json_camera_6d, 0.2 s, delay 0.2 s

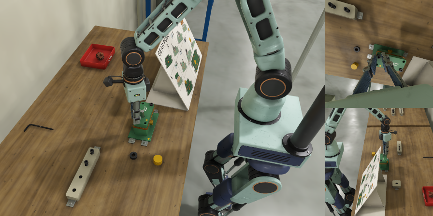R -98 31 959, -4 69 72, -28 -70 65, 20. Base. Camera 822, 3 -69 -72
{"arm": {"position": [-0.098, 0.031, 0.959], "rotation": [-0.959, 0.178, -0.222, -0.282, -0.702, 0.654], "gripper": 0.020}, "base": [0.000, 0.000, 0.000]}

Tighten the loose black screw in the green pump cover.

{"arm": {"position": [-0.098, 0.032, 0.959], "rotation": [-0.409, 0.647, -0.644, -0.912, -0.320, 0.257], "gripper": 0.020}, "base": [0.000, 0.000, 0.000]}
